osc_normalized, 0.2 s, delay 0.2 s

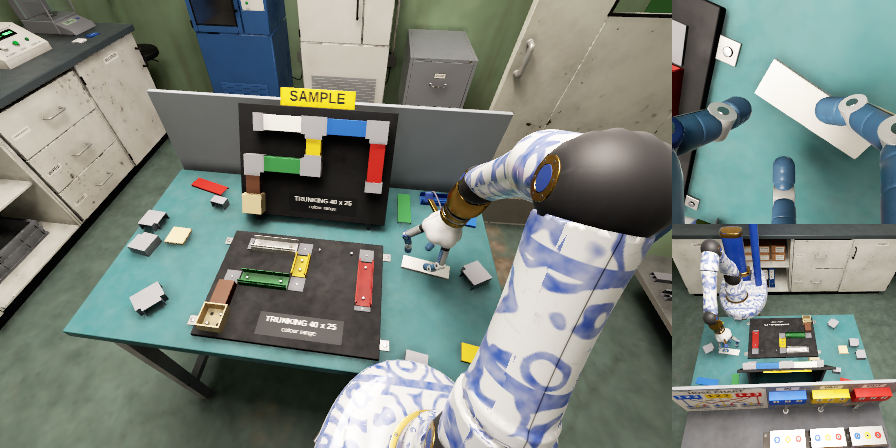R 484 -1 927, 4 22 -98, -16 -96 -22, 52, tips 0 -34 146, 29 17 146, -30 17 146. Base. Camera 17 160 1553, 65 8 -76, 12 -99 0

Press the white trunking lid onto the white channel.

[0.003, 0.000, -0.040, 0.000, 0.000, 0.000, 0.25, 0.000, 0.000, 0.000, 0.000, 0.000, 0.000, 0.000, 0.000, 0.000, 0.000, 0.000, 0.000]
